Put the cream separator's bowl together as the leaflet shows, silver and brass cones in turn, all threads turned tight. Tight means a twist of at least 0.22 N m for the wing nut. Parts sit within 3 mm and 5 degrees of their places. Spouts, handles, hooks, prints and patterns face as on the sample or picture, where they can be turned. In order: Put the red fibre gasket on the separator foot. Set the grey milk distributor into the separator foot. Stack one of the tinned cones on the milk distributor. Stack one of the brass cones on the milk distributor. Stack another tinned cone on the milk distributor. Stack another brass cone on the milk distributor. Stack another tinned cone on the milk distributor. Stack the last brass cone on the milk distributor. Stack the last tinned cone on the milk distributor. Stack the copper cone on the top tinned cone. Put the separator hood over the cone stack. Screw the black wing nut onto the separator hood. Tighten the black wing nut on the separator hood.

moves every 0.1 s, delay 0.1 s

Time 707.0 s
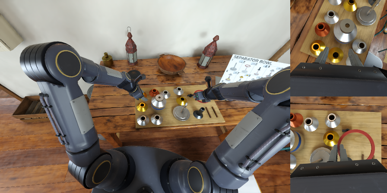C553 R587651364489586549597500523007e584542287 L501648361547586520538500408060e449539303

R458472473500494500500
R456476473500494500500
R455485473500494500500
R456493473500494500500
R464501477499495500500
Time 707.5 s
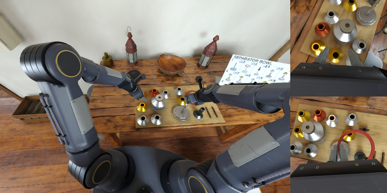C553 R565640350483586548594499534007e575532270 L501648361548586520538500408060e449539303

R475505483499496500500
R487505491
R495501496500499501500
R499499499
hold
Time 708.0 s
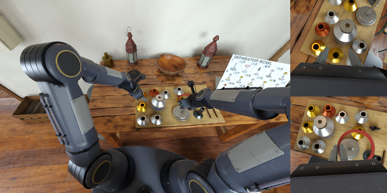C553 R556642344481586546592500538007e572531267 L501648361548586520538500408060e449539303

R500501499
R501510498500500501500
R501521497500500503500
R501532497500500503500
R501540497
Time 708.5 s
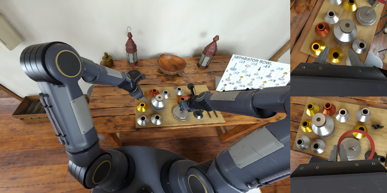C553 R556650344478586546592503538007e580534274 L501648361548586520538500408060e449539303

R501545498499500501500
R500545499
R500539499
R500534499501500500500
R500525499
